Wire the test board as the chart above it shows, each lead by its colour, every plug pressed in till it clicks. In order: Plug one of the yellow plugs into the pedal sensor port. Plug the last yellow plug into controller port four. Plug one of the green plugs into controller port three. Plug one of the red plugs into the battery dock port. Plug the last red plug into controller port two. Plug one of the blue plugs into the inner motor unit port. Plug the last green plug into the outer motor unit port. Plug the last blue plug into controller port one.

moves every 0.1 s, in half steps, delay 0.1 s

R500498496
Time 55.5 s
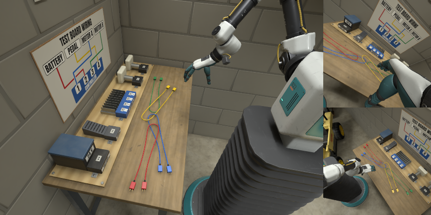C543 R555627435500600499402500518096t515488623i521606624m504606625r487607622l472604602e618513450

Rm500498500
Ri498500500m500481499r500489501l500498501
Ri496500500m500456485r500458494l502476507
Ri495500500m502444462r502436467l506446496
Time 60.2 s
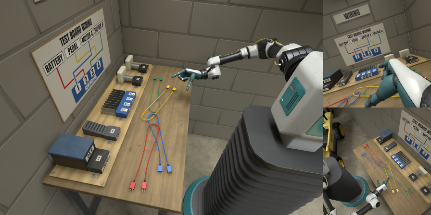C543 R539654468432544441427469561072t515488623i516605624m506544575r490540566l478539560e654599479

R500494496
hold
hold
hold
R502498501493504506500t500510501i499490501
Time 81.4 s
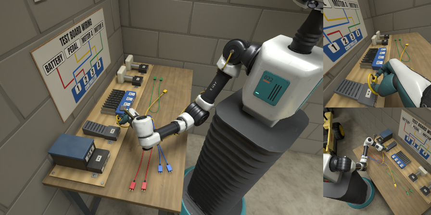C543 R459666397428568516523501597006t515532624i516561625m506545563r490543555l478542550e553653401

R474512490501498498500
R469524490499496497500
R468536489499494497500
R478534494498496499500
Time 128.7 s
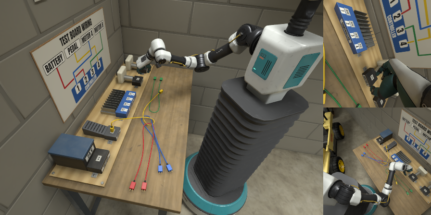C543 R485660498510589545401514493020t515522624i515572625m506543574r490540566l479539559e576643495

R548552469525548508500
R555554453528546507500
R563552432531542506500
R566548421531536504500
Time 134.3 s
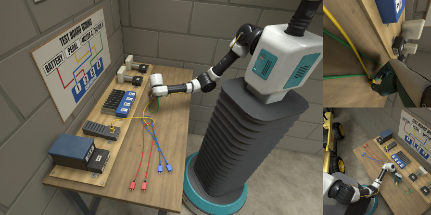C543 R510690492558569542423530556003t514530625i516552625m506543575r490540566l479539559e579653469

Rt502513497i502491497m500500498r500500498l500500499
Rt503519494i503486494m500500497r500500497l500500497
Rm500500497l501500497
Rt503519494i502485494m500500497r500500497
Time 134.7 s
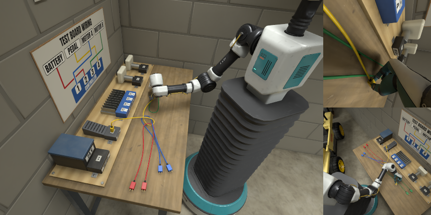C543 R510690492558569542423530556001t514531625i519551625m506544572r490540563l479540557e579652469

Rm500500497r500500497l501501498
Rm500500497l500500498
Rt503521494i497486494m500500497r500500497l500500498
Rm500500497l500500498
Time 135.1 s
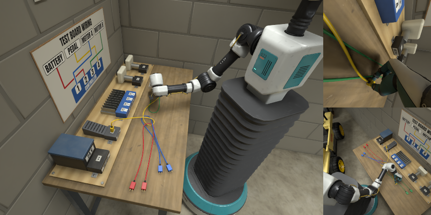C543 R510690492558569543423530557000t512531625i523549625m506544569r491540561l479540555e579652469

Rm500500497r499501497l500501498
hold
Rt506522493i496486493m500500497l500501498
hold
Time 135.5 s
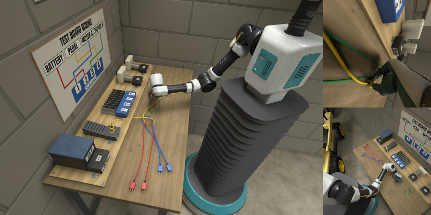C543 R510690492558569543423530557000t510532625i524547625m506544566r490541558l479541553e579652469

Rm500501498r500501499
Rt508519495i499488495l500501499
Rt508515497i500492497m500501499r500501499
Rt507512497i500494498m500501500r500501500l500500501
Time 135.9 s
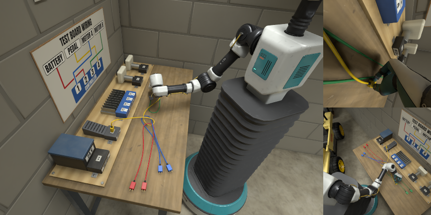C543 R510690492558569542423530556000t509531625i517549625m506544563r490542557l478542551e579653469

Rt506504499i499507501m500499505r500498503
Rt504495499i497521502m500498508r500499505l501499504
Rt503489500i497523501m500499507r500499505l501498505
Rt503487500i498519499m500500506r500500503
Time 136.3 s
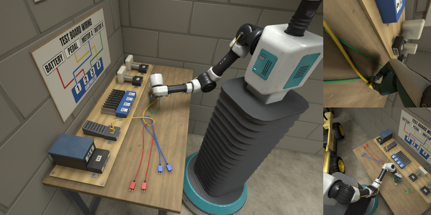C543 R510690492558569543423530556000t513533624i516554626m506543567r490541559l478541553e579653469

Rt501493500i499516499m500500504r500500502
R500500500t500498499i499514499m500500502r500500502l500500502
Rt500501500i500513500m500500501r500500502l500500502
Ri500512501m500500501r500500502
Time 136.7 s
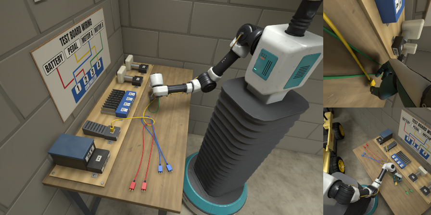C543 R510690492558569543423530556018t515522624i515567624m506543573r490541563l479540557e579653469

Ri500511501r500500502l500500501
Ri499511502l500500501
hold
Ri499511503r500500501
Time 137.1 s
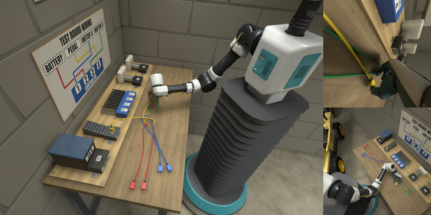C543 R510690492558569543423529557019t515523625i515570623m506543574r490541565l478540559e579652469

hold
R492492494
R479476483i500510502
R466444479501500503500
